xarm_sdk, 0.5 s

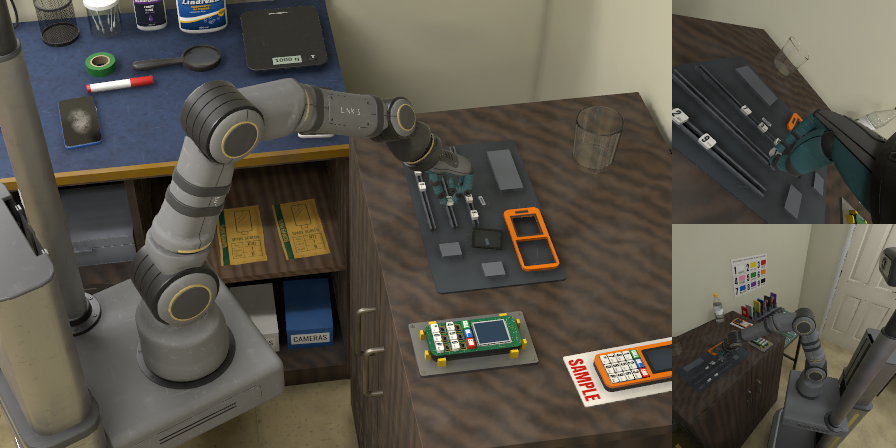R 544 -7 50, 0 0 -100, 91 -41 0, 0, tips 12 29 105, 13 48 106, 6 37 58. Base. Camera -300 -1044 1305, 37 61 -70, 85 -53 -1
arm.set_servo_cartesian([543.5, -6.6, 50.4, 179.8, 0.0, 66.0])
arm.set_gripper_position(5)
arm.move_thumb(12.1, 29.5, 104.6)
arm.move_index(13.3, 48.0, 105.9)
arm.move_middle(5.6, 37.2, 57.7)
base.move(0.0, 0.0, 0.0)

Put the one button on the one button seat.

arm.set_servo_cartesian([470.3, -118.6, 56.3, 179.9, 0.1, 66.0])
arm.set_gripper_position(2)
arm.move_thumb(12.7, 36.4, 102.7)
arm.move_index(14.2, 40.8, 103.7)
arm.move_middle(5.6, 37.1, 57.5)
base.move(0.2, 0.1, 0.0)
